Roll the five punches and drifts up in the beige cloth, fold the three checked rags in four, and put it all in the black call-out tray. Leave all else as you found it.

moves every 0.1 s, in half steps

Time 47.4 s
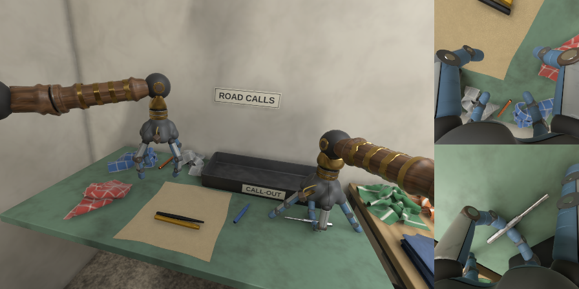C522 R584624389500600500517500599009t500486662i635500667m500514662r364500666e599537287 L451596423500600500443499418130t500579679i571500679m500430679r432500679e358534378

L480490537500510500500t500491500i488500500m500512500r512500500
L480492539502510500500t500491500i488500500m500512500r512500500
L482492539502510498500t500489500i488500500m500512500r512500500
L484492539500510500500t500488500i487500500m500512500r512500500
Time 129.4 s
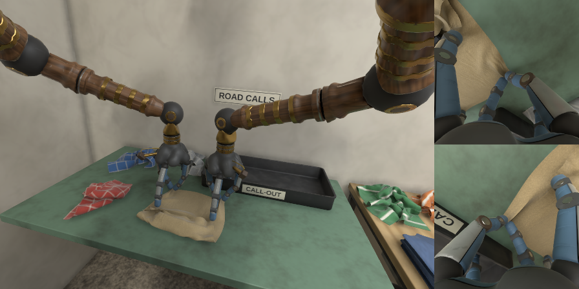C522 R509617413500600500403500525000t500490680i616500677m500509680r376500674e583508351 L462618426500600500403500525000t500508680i616500677m500489680r384500677e369507401

R498464494 L496462492
R498464492 L498464492
R500466492 L499468490
R499468490 L497468490
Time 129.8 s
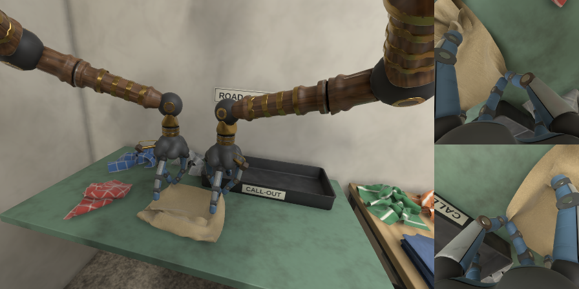C522 R509610412500600500403500525000t500490680i616500677m500509680r376500674e586505351 L461611425500600500403500525000t500508680i616500677m500489680r384500677e366504402

R497468486e508482504 L497468488
R495468484 L497468484e494482506
R495470482 L497470482e494482506
R495472480 L495470482
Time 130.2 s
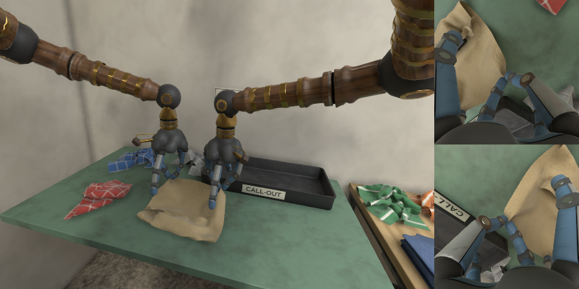C522 R508604409500600500403500525000t500490680i616500677m500509680r376500674e589501351 L460604422500600501403500525000t500508680i616500677m500489680r384500677e364500403

R495474478 L495474478
R495474476 L493476474
R493476474 L493478474
R494478472 L493478474
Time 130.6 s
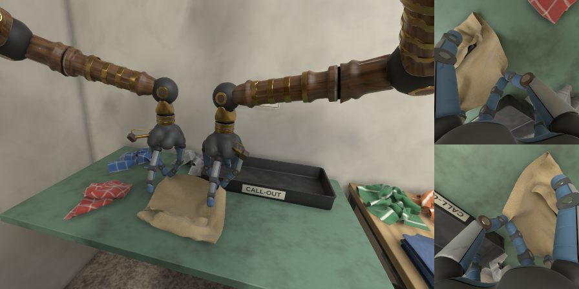C522 R506598403500600501403500525000t500490680i616500677m500509680r376500674e591499349 L459598416500600501403500525000t500508680i616500677m500489680r384500677e360498402

R494482470 L494480472
R492484469 L492482469
R492484469 L492484467
R492486467 L494486468
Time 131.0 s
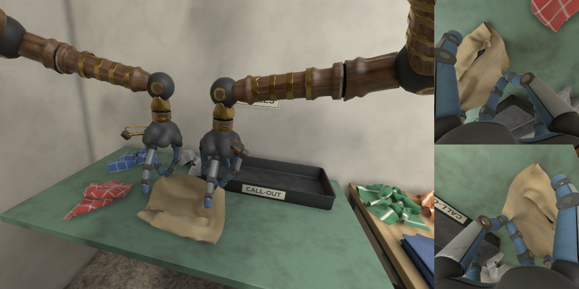C522 R505594397500600501403500525000t500490680i616500677m500509680r376500674e593499348 L457594410500600501403500525000t500508680i616500677m500489680r384500677e357496401

R492488467e504494498 L494488468e494492500
R492488467e504492500 L492488467
R492490467 L492490467
R492494465 L492494465
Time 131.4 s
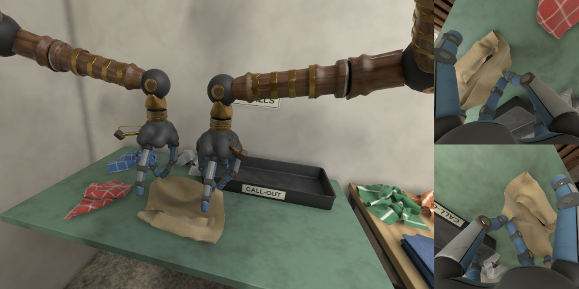C522 R503592390500600500403500525000t500490680i616500677m500509680r376500674e594498347 L456592403500600501403500525000t500508680i616500677m500489680r384500677e355495401

R492496465 L492496465
R492498465 L490498463
R492500465 L492500463
R492500463 L492500465
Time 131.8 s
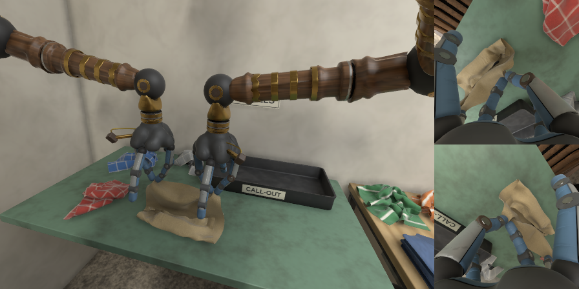C522 R501592383500600500403500525000t500490680i616500677m500509680r376500674e595499345 L454592397500600501403500525000t500508680i616500677m500489680r384500677e353497399

R492502465 L492502465
R492502467 L492502467
R491502473 L493502474
R495502480 L495502482
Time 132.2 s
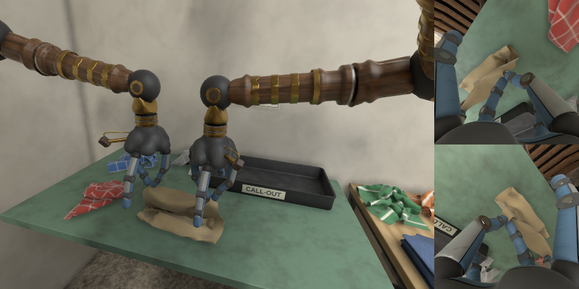C522 R499592376500600500403500525000t500490680i616500677m500509680r376500674e596501344 L452592390500600500403500525000t500508680i616500677m500489680r384500677e351498398

L497500488
hold
R500498498
hold
hold
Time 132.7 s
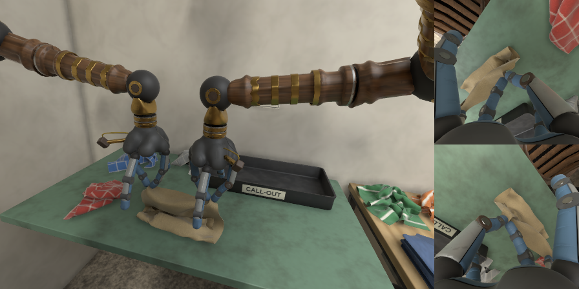C522 R499592376500600500403500525000t500490680i616500677m500509680r376500674e596501343 L452592389500600500403500525000t500508680i616500677m500489680r384500677e351499397

hold
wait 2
R498500492 L500500494
R497502486 L499502488
R493504478 L495504478
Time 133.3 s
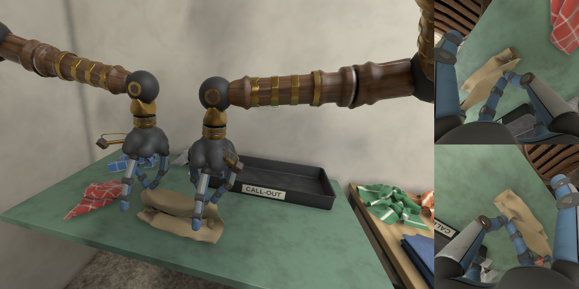C522 R499593374500600500403500525000t500490680i616500677m500509680r376500674e596502343 L452593387500600500403500525000t500508680i616500677m500489680r384500677e351499397

R492506471e498502500 L493504474
R494508470 L494508472
R494510470 L494510472
R492512469 L494512472
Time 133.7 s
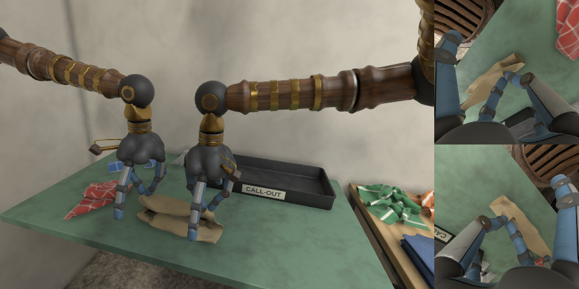C522 R497595368500600500403500525000t500490680i616500677m500509680r376500674e596503342 L450595382500600500403500525000t500508680i616500677m500489680r384500677e350501396

R494514472 L493514474
R493516474 L493518474
R493518476 L495518474e500508498
R495520478 L495520476
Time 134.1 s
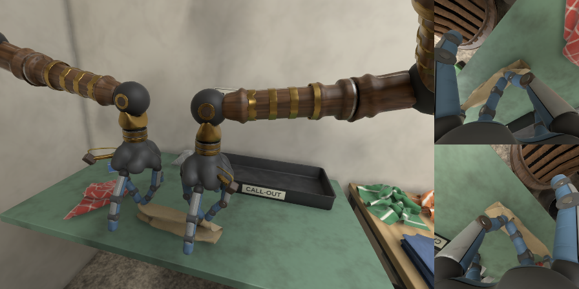C522 R496599363500600500403500525000t500490680i616500677m500509680r376500674e595507341 L449599376500600500403500525000t500508680i616500677m500489680r384500677e350504394

R495522478 L495522480
R495524478 L495522480
R495524482 L495524480
R497524482 L495524482
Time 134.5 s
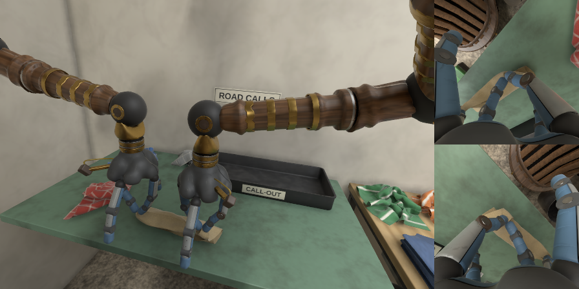C522 R495604359500600500403500525000t500490680i616500677m500509680r376500674e594510339 L448604373500600500403500525000t500508680i616500677m500489680r384500677e350507393

R497526484 L497526484
R497526484 L497526484
R497526486 L497526486
R497528490 L497526490
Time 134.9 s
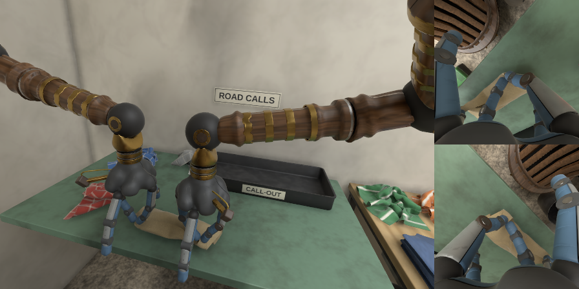C522 R494611356500600500403500525000t500490680i616500677m500509680r377500674e593514338 L447611369500600500403500525000t500508680i616500677m500489680r384500677e350510391

R498530492 L496528492
R498528494 L498530494
R500528496 L500528496
R500522498 L500522498
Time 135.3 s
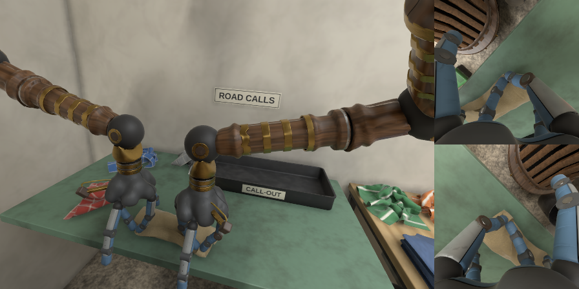C522 R494616355500600500403500525000t500490680i616500677m500509680r377500674e592517337 L447617369500600500403500525000t500508680i616500677m500489680r384500677e350514389

R500514498 L500514500
R500506498 L500506498
hold
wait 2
R500500498t500513492i503500499m500482489r493500495 Lt500487491i503500499m500519488r497500498
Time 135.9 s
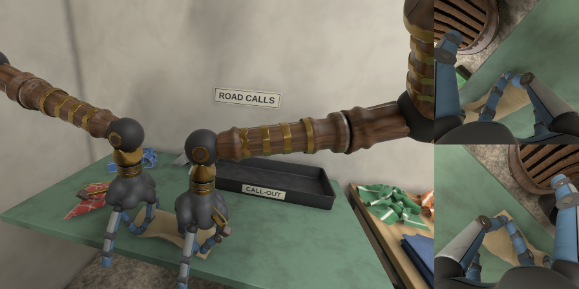C522 R494618355500600500403500525000t500490680i616500677m500509680r377500674e591518336 L447619369500600500403500525000t500508680i616500677m500489680r384500677e351514389

Rt500503496i514500492m500493494r491500494 Lt500497495i515500492m500508493r486500492
Rt500493498i524500486m500507498r485500489 Lt500509499i524500486m500495498r476500485
Rt500489499i519500488m500512499r477500483 Lt500511499i522500486m500489499
Rt500488501i516500489m500514501 Lt500513500i516500489m500487501r485500490
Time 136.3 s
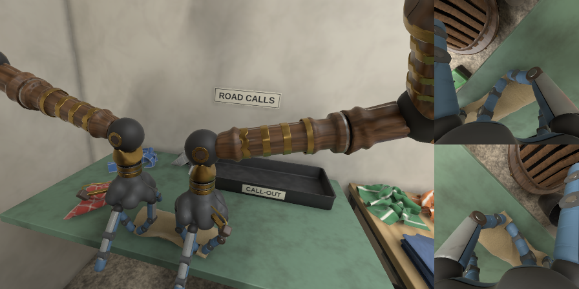C522 R494619355500600500403500525013t500483678i637500665m500515677r363500666e591518336 L447619369500600500403500525013t500517679i638500664m500485678r363500664e351514389

Rt500493501i506500495m500509502 Lt500507500i510500492m500491501r491500493
Rt500498500i506500495m500503501r495500496 Lt500502500m500497501r493500494
Rt500501500i505500496r498500498
Ri505500496
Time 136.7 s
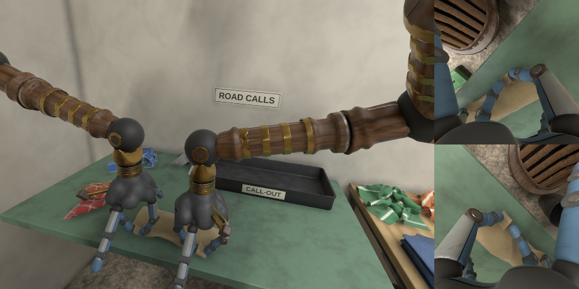C522 R494619355500600500403500525023t500479679i641500662m500521679r355500658e591518336 L447619369500600500403500525023t500521679i645500658m500479679r355500658e351514389

hold
Ri503500497
hold
Ri503500497
R500498494 L500500496
R499498488i504500496 L499500490
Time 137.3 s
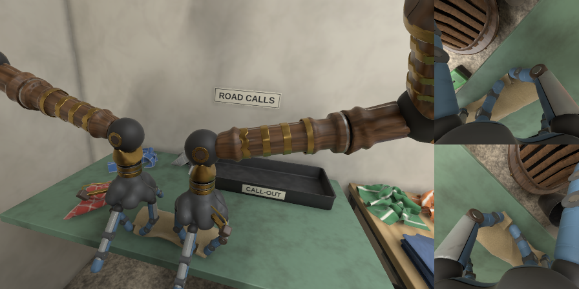C522 R494619355500600500403500525022t500479679i643500660m500521679r354500658e591518336 L447619369500600500403500525022t500521679i645500658m500479679r354500657e351515389

R497498480 L493496480
R500494472 L487494473
R504488472i503500497 L485488475
R509480478 L483478483
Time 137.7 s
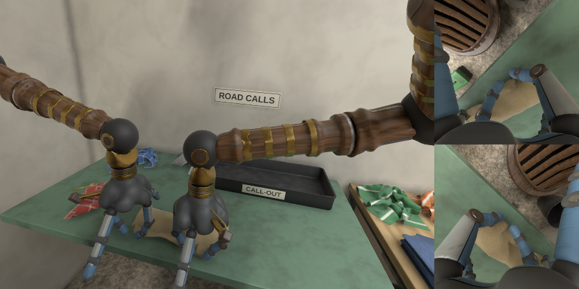C522 R494617350500600500403500525022t500479679i643500660m500521679r354500657e592518335 L444617364500600500403500525022t500521679i645500658m500479679r354500657e349515388

R513474485 L480472493
R515472489i503500497 L478472499
R517472491 L478474499
R518474493 L478474501
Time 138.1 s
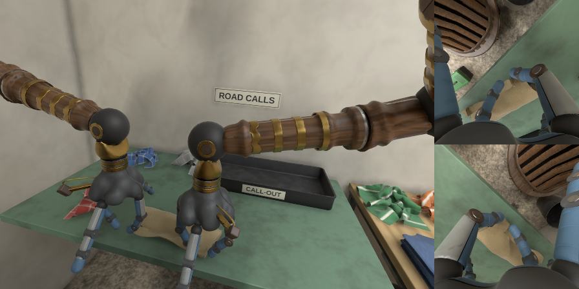C522 R497611347500600500403500525022t500479679i642500661m500521679r354500657e596515333 L440612363500600500403500525022t500521679i645500658m500479679r354500657e344510387

R520476495i503500497 L476476505
R524478499 L475478509
R524478501i503500497e520470497 L477478513
R526480505i503500497 L477480515
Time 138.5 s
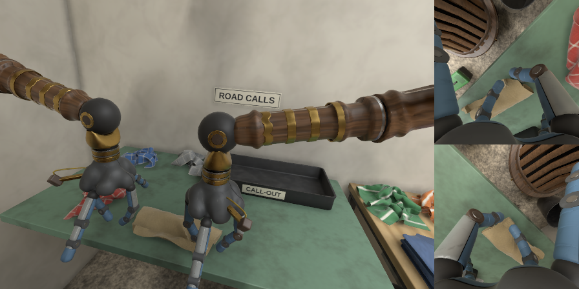C522 R502606347500600500403500525022t500479679i640500663m500521679r354500657e601509331 L435606366500600500403500525022t500521679i645500658m500479679r354500657e338504386

R524484507i503500497 L479484513
R518490505i506500494 L483488509
R512494501i507500494 L490494505
R504496498
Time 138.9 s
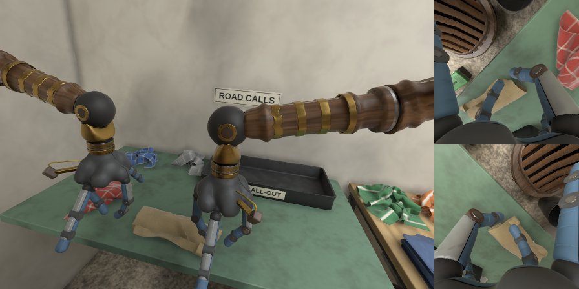C522 R506604349500600500403500525022t500479679i640500663m500521679r354500657e604505330 L431604368500600500403500525022t500521679i645500658m500479679r354500657e334499386

Ri503500497 L500498498
Ri503500497
hold
Rt500495502i503500497m500504502r502500501
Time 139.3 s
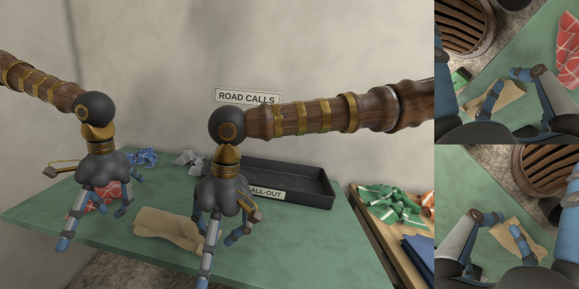C522 R506604349500600500403500525022t500479679i642500661m500521679r354500657e604505330 L431604368500600500403500525022t500521679i645500658m500479679r354500657e334499386

Rt500474508i495500504m500526508r510500508
Rt500450509i481500512m500557508r522500515
Rt500430502i473500515m500574501r530500518
Rt500436493i477500511m500566493r527500515
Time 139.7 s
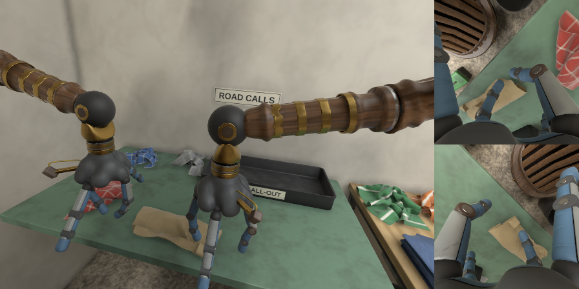C522 R506604349500600500403500525092t500444688i629500671m500556688r368500668e604505330 L431604368500600500403500525022t500521679i645500658m500479679r354500657e334499386

Rt500458491i485500505r517500508
hold
hold
hold
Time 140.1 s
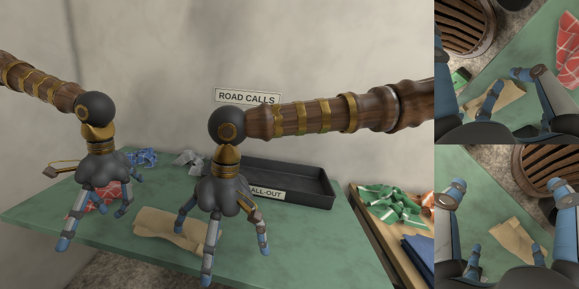C522 R506604349500600500403500525195t500390679i610500679m500608679r389500679e604505330 L431604368500600500403500525022t500521679i645500658m500479679r354500657e334499386

hold
R494500502500504500500t500511500i495500500m500495500r506500500 L494496500500498500500
R486500505500508500500t500512500i489500500m500490500r512500500 L488492503500496500500
R475498509500514500500t500511500i489500500m500489500r512500500 L480490507500494500500
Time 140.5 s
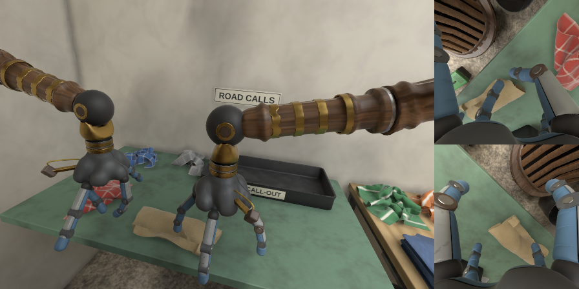C522 R504604349500600500404500528185t500399680i604500679m500604680r396500679e603507330 L430603369500600500403500523022t500521679i645500658m500479679r354500657e333498385

R469498512500518500500t500507499i489500499m500490499r511500499 L473486509500492500500
R467500514500520500500t500505499i489500499m500490499r511500499 L471484508500492500500
R469500514502520500500t500505500i489500500m500490500r512500500 L469486508500492500500
R469500512502520500500t500505500i488500500m500488500r513500500 L472486506500492500500
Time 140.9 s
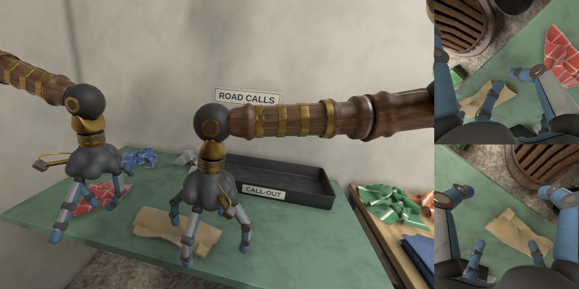C522 R497604353500600500409500542164t500407679i590500679m500591679r410500678e597514332 L423600371500600500402500518022t500521679i645500658m500479679r354500657e327494381

R469498512500520500500t500507500i487500500m500488500r513500500 L472484506500492500500
R471498512500520500500t500508500i488500500m500489500r513500500 L473486509500492500500
R471500512502520500500t500508500i488500500m500488500r513500500 L471486510500490500500
R473500511502520500500t500508500i488500500m500488500r513500500 L471486508500490500500
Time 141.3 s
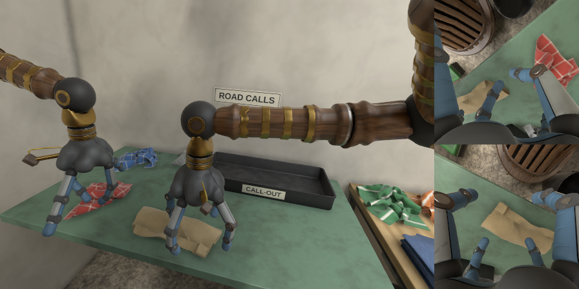C522 R491604356500600500417500556142t500416679i576500679m500577679r426500679e591520334 L417597373500600500401500511022t500521679i645500658m500479679r354500657e320489377

R475498511500520500500t500509500i488500500m500488500r512500500 L474486507500492500500
R477498509500520500500t500510500i488500500m500488500r512500500 L473486509500492500500
R477500509502518500500t500510500i488500500m500488500r512500500 L473486509500492500500
R479500509502518500500t500510500i490500500m500488500r505500500 L474488507500492500500
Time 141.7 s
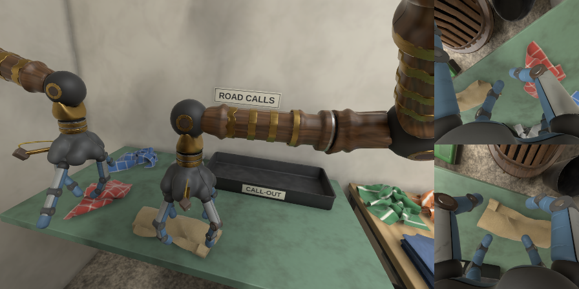C522 R485604359500600500426500568116t500427679i562500679m500563679r440500679e586526335 L411595376500600500400500504022t500521679i645500658m500479679r354500657e315484372

R480500507500520500500t500511500i495500500m500495500r505500500 L474488507500492500500
R480500507500518500500t500512500i496500500m500495500 L469486510502490500500
R478502507502516500500t500512500 L467486510502488500500
R477502509502514500500t500502499i493500499m500492499r506500499 L463486510500488502500
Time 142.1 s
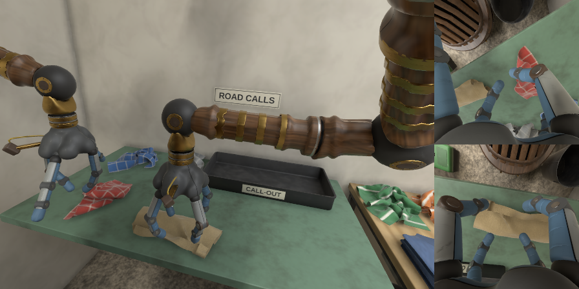C522 R481604361500600500435501576098t500439679i556500679m500556679r444500679e581531335 L405592378501600500400501498022t500521679i645500658m500479679r354500657e309480365

R477504509500512500500t500502500i499500500m500499500r501500500 L459484514500488502500
R477508511500510500500t500502500i498500500m500498500r502500500 L459484516500488500500
R477512509502510502500t500509499i493500499m500493499r507500499e478512507 L459484514500486500500
R480514507502512502500t500503500i502500500m500502500r499500500 L459486512500486500500
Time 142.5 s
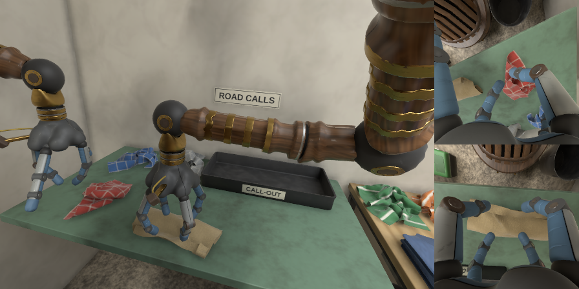C522 R475606363500600500444500583087t500445679i552500678m500552679r448500678e575534336 L394589382500600500401500487022t500521679i645500658m500479679r354500657e304473358

R482514507502512500500 L459486512500486500500
R484516505500512500500r495500501 L459486514500486500500
R488516503500510500500 L461486514500488500500
R492512504502508500500t500499500 L469490510500490500500e491476483
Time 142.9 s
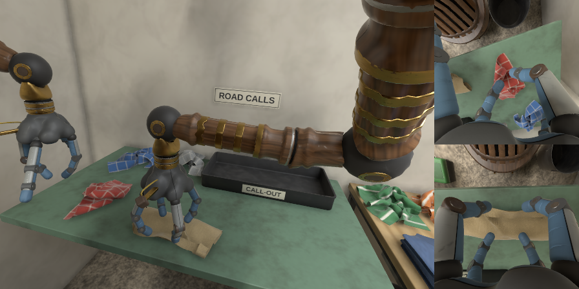C522 R471609365500600499451501587088t500446679i554500678m500554679r446500679e571538336 L386586385501600500403501478022t500521679i645500658m500479679r354500657e299468351

R494510502502506500500 L480494505502492500500
L492496502
hold
L500498498500500502500
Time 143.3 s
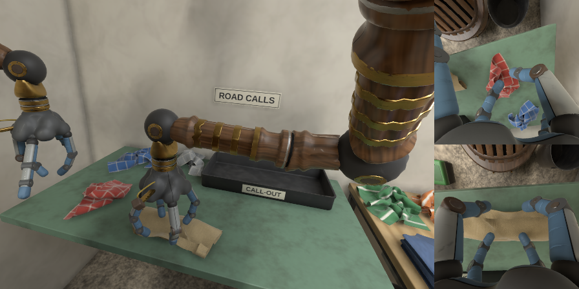C522 R470611366501600500454500589090t500445679i555500678m500554679r445500679e569539335 L382585386501600500404501473022t500521679i645500658m500479679r354500657e298466348

hold
R502500498
R502504498
R502508498
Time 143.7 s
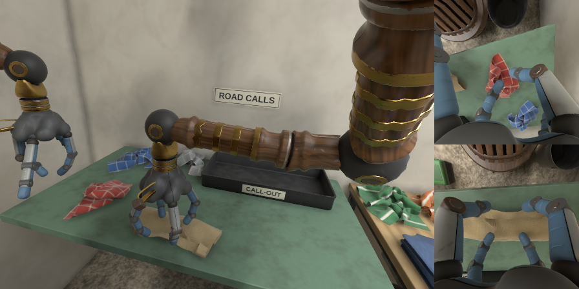C522 R470612366501600500454500589090t500445679i555500678m500554679r445500679e570539335 L382585386500600500404500473022t500521679i645500658m500479679r354500657e298465349

R502508496
R502508498
R502510498
R500508498
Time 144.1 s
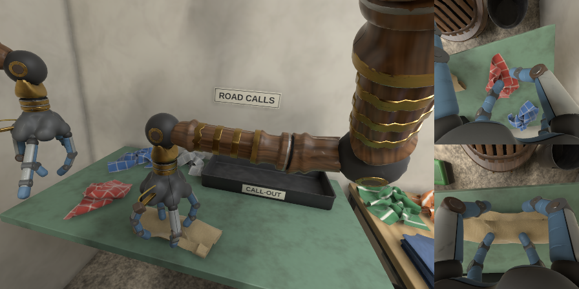C522 R470614365501600500454500589090t500445679i555500678m500554679r445500679e569540335 L382585386500600500404500473022t500521679i645500658m500479679r354500657e298465349

R500504498
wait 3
R502500498
hold
R502502498
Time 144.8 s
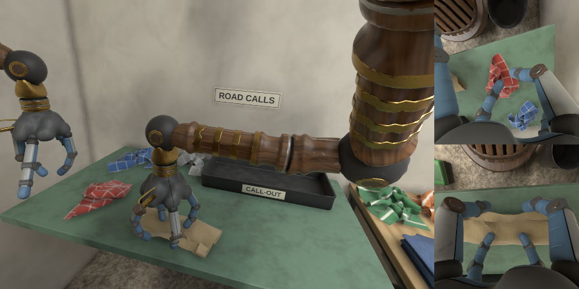C522 R470615366501600500454500589090t500445679i555500678m500554679r445500679e569540334 L382585386500600500404500473022t500521679i645500658m500479679r354500657e298465349

R500502498
R500502498
R500502498
R502502496
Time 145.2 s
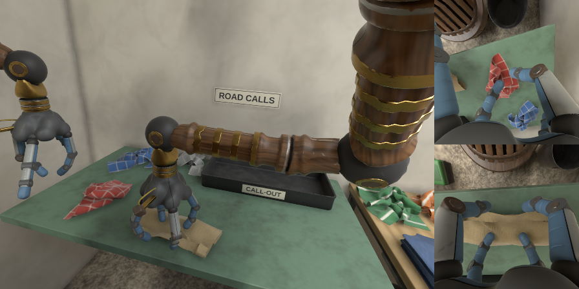C522 R470616366501600500454500589090t500445679i555500678m500554679r445500679e569540334 L382585386500600500404500473022t500521679i645500658m500479679r354500657e298465349

R502502496
hold
R500502498
hold
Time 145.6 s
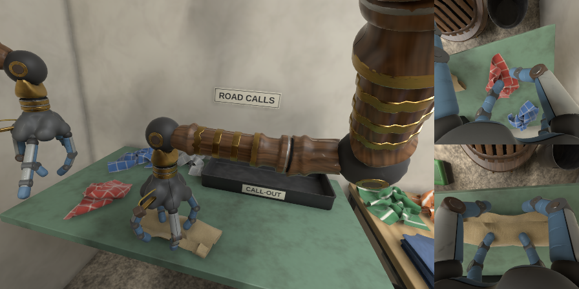C522 R470616366501600500454500589090t500445679i555500678m500554679r445500679e569540334 L382585386500600500404500473022t500521679i645500658m500479679r354500657e298465349

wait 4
R502500498
R502502500
R504500502
R504500504
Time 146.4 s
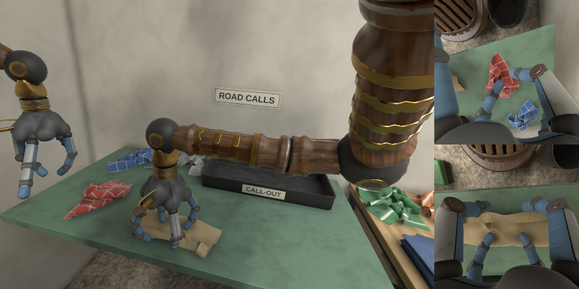C522 R470616366501600500454500589090t500445679i555500678m500554679r446500679e569540334 L382585386500600500404500473022t500521679i645500658m500479679r354500657e298465349

R504502506
R504502508
R506502508
R506502508
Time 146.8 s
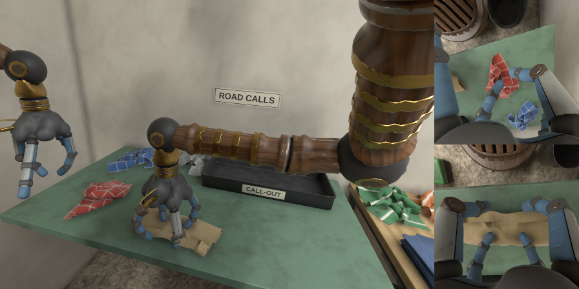C522 R471617367501600500453500589089t500445679i555500678m501554678r447499678e569540335 L382585386500600500404500473022t500521679i645500658m500479679r354500657e298466349

R506500508m499502501r497502501
R506500508m498502501
R505502510m498503501r496503501
R505502510
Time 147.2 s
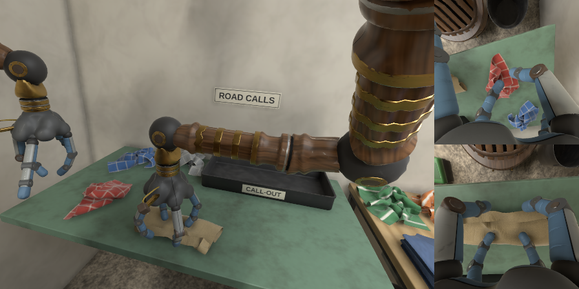C522 R471617369501600500453500589088t500445679i555500678m501553679r447499678e569539335 L382585386500600500404500473022t500521679i645500658m500479679r354500657e298466349

R506502508m497503501r496503501
R506502508m497504501r495503501
R506500508
R506502508
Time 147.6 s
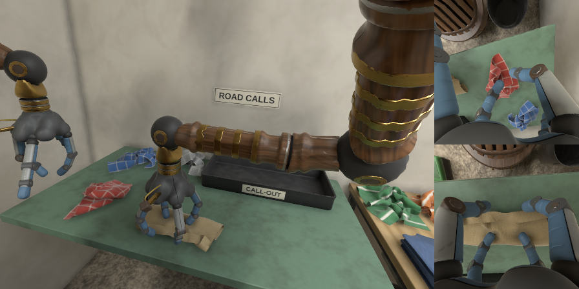C522 R472616371501600500453500588089t500445679i555500678m500554679r446500679e569539335 L382585386500600500404500473022t500521679i645500658m500479679r354500657e298466349

R506502508r496502501
R506500506
R504502504m498504500
hold
